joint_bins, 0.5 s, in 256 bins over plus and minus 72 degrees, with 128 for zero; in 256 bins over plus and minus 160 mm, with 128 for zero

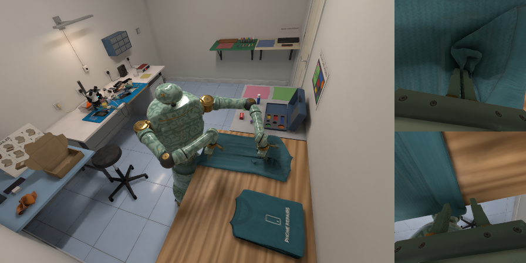R joints 93 -5 -83 91 -136 129 9, 367 85 943, -12 -9 -99, 67 -74 -1, 40. L joints 80 67 -86 95 92 -86 88, 518 440 821, 17 16 -97, 51 -86 -6, 4. Torso joints 269. Base. Camera 1089 -227 1884, -70 25 -67, 45 88 -14

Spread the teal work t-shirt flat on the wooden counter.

128 128 128 128 128 128 128 93 129 133 129 133 129 127 127 9 128 128 128 128
